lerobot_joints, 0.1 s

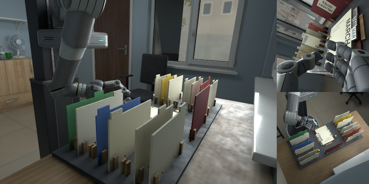R joints 29 88 -13 133 54 131 -107, 363 41 105, 73 67 -16, 16 -39 -91, 9, tips 0 -17 176, 30 15 178, 0 15 178, -30 15 178. Torso joints 885. Base. Camera 827 -574 342, -52 81 -27, 84 55 4
{"j1.pos": 28.7, "j2.pos": 88.4, "j3.pos": -12.6, "j4.pos": 132.7, "j5.pos": 54.3, "j6.pos": 131.0, "j7.pos": -106.9, "grip.pos": 6, "thumb_x.pos": 0.0, "thumb_y.pos": -17.3, "thumb_z.pos": 175.5, "index_x.pos": 30.3, "index_y.pos": 14.8, "index_z.pos": 177.7, "middle_x.pos": 0.0, "middle_y.pos": 15.0, "middle_z.pos": 177.9, "ring_x.pos": -30.3, "ring_y.pos": 15.2, "ring_z.pos": 178.0, "t1.pos": 885.4, "forward.pos": 0.0, "left.pos": 0.0, "turn_left.pos": 0.0}

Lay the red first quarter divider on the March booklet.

{"j1.pos": 18.1, "j2.pos": 79.4, "j3.pos": -15.3, "j4.pos": 135.7, "j5.pos": 60.0, "j6.pos": 127.5, "j7.pos": -105.1, "grip.pos": 6, "thumb_x.pos": 0.0, "thumb_y.pos": -17.8, "thumb_z.pos": 175.8, "index_x.pos": 30.3, "index_y.pos": 15.8, "index_z.pos": 177.7, "middle_x.pos": 0.0, "middle_y.pos": 15.0, "middle_z.pos": 178.1, "ring_x.pos": -30.3, "ring_y.pos": 15.6, "ring_z.pos": 178.2, "t1.pos": 884.8, "forward.pos": 0.0, "left.pos": 0.0, "turn_left.pos": 0.0}
